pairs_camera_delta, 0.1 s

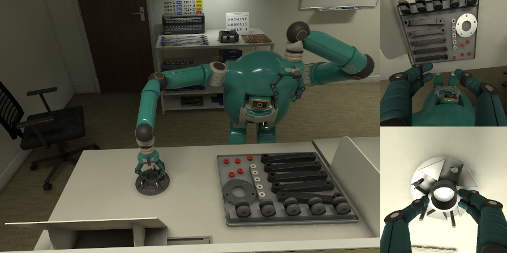R -173 221 1153, 3 83 56, 98 -14 15, 54, tips 0 -36 145, 12 35 146, -12 35 146. L 363 -116 981, 3 83 56, -99 -6 14, 42, tips 0 30 146, 12 -29 147, -12 -29 147. Base. Camera 872, -3 -82 -56

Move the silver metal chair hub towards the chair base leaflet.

R: position x=+1 y=+1 z=+2 grip=-14 thumb thumb_x=+0 thumb_y=+1 thumb_z=+0 index index_x=+0 index_y=+0 index_z=+1 middle middle_x=+0 middle_y=-1 middle_z=+0 | L: position x=+0 y=+0 z=+0 grip=+1 thumb thumb_x=+0 thumb_y=+0 thumb_z=+0 index index_x=+0 index_y=+0 index_z=+0 middle middle_x=+0 middle_y=+0 middle_z=+0
